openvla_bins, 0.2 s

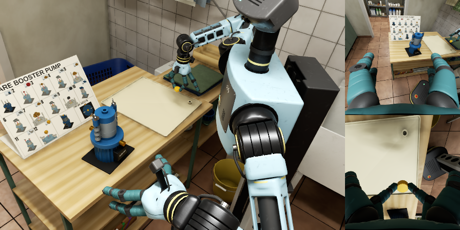R 36 -142 1358, -8 77 63, 79 44 -44, 112, tips 19 -92 115, 19 92 115, -19 18 130, -19 -18 131. L -73 142 597, -60 -14 79, 76 -42 50, 112, tips 19 66 131, 19 -66 131, -19 -66 131, -19 66 131. Base. Camera 1670, 8 -78 -62

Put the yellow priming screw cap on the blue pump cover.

108 123 102 134 73 84 255 128 128 128 128 128 128 128 128 128 128 128 128 128 128 128 128 128 128 255 128 128 128 128 128 128 128 128 128 128 128 128 128 128 128
